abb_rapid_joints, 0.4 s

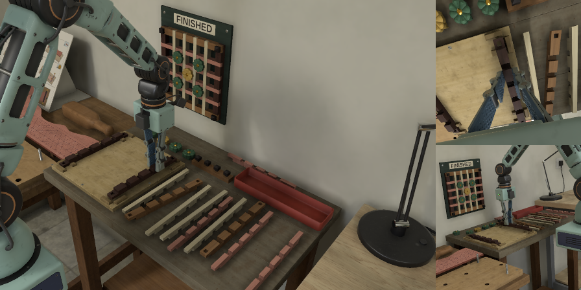R joints 0 27 8 108 -5 46 11, 491 51 54, 0 -1 -100, -1 -100 1, 19. Torso joints 320. Base. Camera -151 -636 725, 67 50 -55, 62 -78 5
MoveAbsJ [0.1,26.5,8.1,107.7,-5.4,46.4,11.3], vmax, fine, tool0;
g_MoveTo 19.4;
Set_torso [320.4];
Set_base [0.0,0.0,0.0];

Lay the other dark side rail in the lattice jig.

MoveAbsJ [-4.5,27.2,5.9,106.7,-9.9,48.1,17.0], vmax, fine, tool0;
g_MoveTo 11.2;
Set_base [0.2,0.2,0.0];
